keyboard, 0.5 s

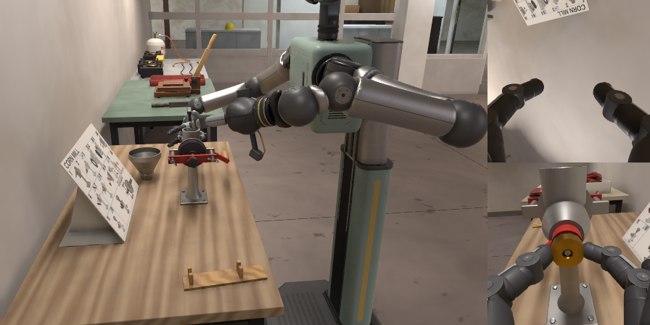R -197 497 1541, 11 -2 -99, -99 -3 -11, 24, tips 0 -23 144, 23 79 145, 0 19 146, -23 79 145. L -81 256 914, -79 29 53, -58 -12 -80, 46, tips 0 32 145, 23 -103 129, 0 -31 146, -23 -103 129. Base. Camera 696, 0 36 93, 100 -1 0

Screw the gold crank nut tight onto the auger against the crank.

R> s2 k4 j29 x15 index 0 -3 1 middle 0 -1 -1 ring 0 -2 0
